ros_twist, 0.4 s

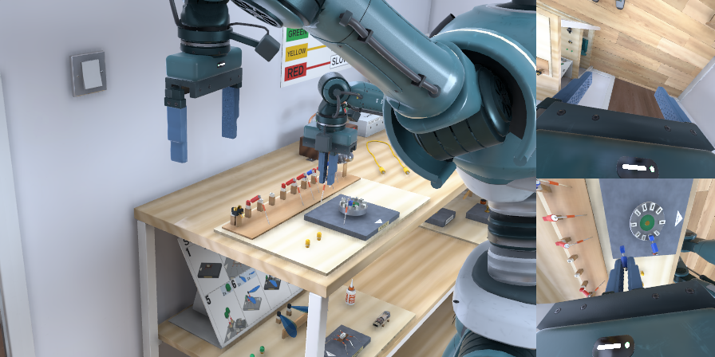R 424 -299 116, 0 0 -100, -100 -1 0, 9. L 370 265 372, 0 0 -100, 0 100 0, 110. Base. Camera -93 944 647, 44 -82 -37, -87 -49 3

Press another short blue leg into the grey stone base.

right_twist: {linear: {x: -0.067, y: 0.000, z: -0.043}, angular: {x: 0.01, y: 0.00, z: -0.83}}
right_gripper: {position: 0.000}
left_twist: {linear: {x: 0.000, y: 0.000, z: 0.000}, angular: {x: 0.00, y: 0.00, z: 0.00}}
left_gripper: {position: 0.110}
cmd_vel: {linear: {x: 0.000, y: 0.000}, angular: {z: 0.000}}
